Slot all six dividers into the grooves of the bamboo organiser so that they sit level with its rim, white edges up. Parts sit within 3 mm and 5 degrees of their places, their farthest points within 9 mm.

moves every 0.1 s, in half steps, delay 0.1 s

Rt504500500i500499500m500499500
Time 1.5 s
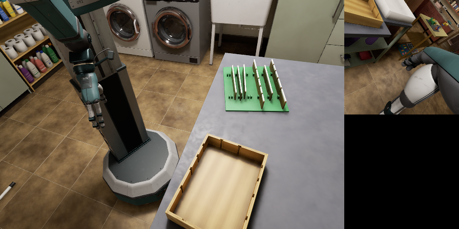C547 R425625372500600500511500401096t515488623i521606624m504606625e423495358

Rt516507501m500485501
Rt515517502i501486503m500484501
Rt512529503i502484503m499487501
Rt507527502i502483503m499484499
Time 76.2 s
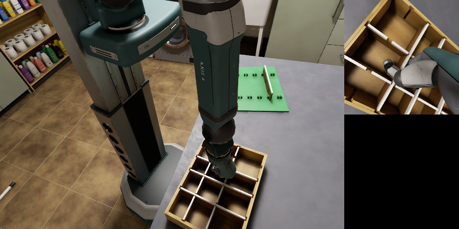C547 R512658332455583533565556449000t559563602i521557626m505540564e504512341

hold
Ri500498500
Ri502500501
R500496500i503501501
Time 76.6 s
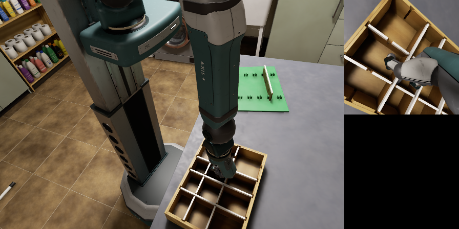C547 R512658332455583533565556449000t561567598i520553625m505540564e504512341

R500484500i503502501
R500466500
R499438502500498500500i501501499
R504418507500496500500i499503500
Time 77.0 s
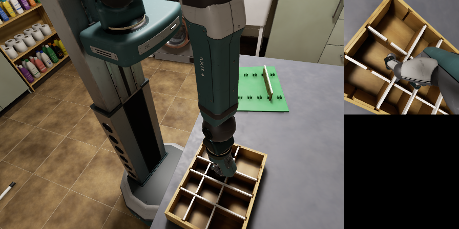C547 R512653332455583533566556449000t561568598i523556626m505540564e502505344

R527420530500482500500i497503499
R550434558500466500500i498499500
R572462583499450502500
R585488598499442502500i500497500
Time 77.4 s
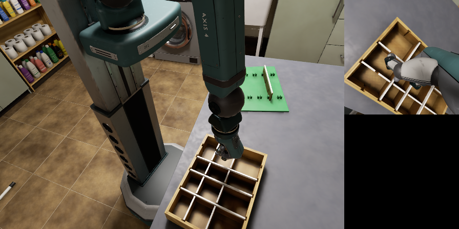C547 R519638340450583524574555461000t561568598i521557626m505540564e506493356

R588500608500440500500
R590500608498438499500
R590500610498438499500
R588502610498438499500
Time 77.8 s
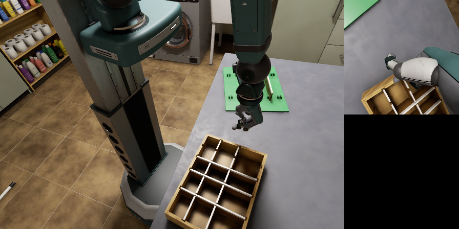C547 R537637361445583498583555497000t561568598i521554625m505540564e520493374

R588502610498438499500
R588502610498438499500
R586502609498438499500
R586502607498436499500
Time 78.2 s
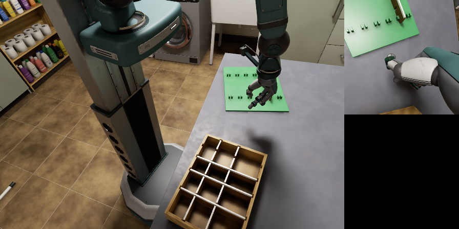C547 R556637382451583473576556533000t561568598i521554625m505540564e528496393

R586502607497438497500
R584502607497438497500
R584502607497438497500
R581506604497440497500
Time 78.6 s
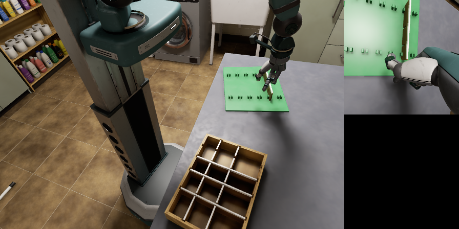C547 R575637404469583453554556563000t561567598i521554625m505540564e533503409

R570524590498446499500
R555540571498456499500
R534544543499474498500
R514536518501490498500
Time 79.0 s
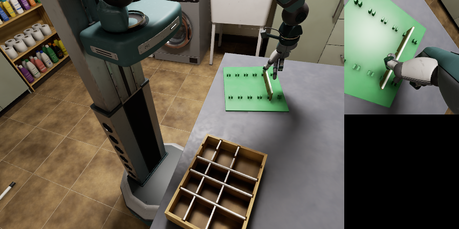C547 R589643421489582443528557577000t561567598i521554625m505540564e537515419

R503520503501498498500
hold
hold
hold
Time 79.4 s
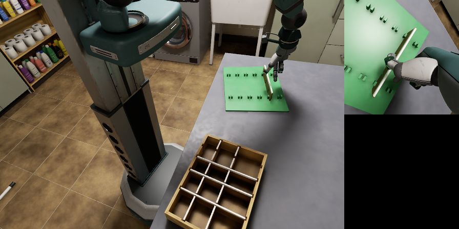C547 R590646422490582443527557578000t561568598i521554625m505540564e537517420

Rt492504500
Rt491504500
Rt493503500
hold
hold
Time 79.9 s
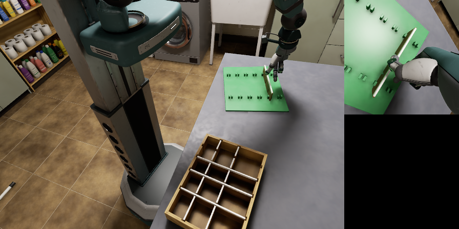C547 R590646422490582443527557578000t552571599i521554625m505540564e537517419

hold
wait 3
R498516499
R498532499
R498536499t500500501
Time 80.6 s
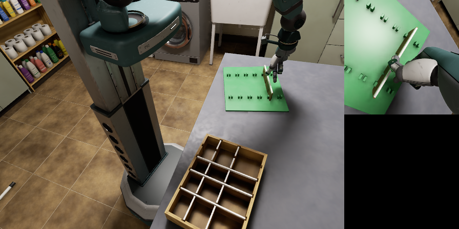C547 R590649422490582443527557578000t552571598i521554625m505540564e538520420

R500532500
R498526501
R496524501t500499500
R493518502
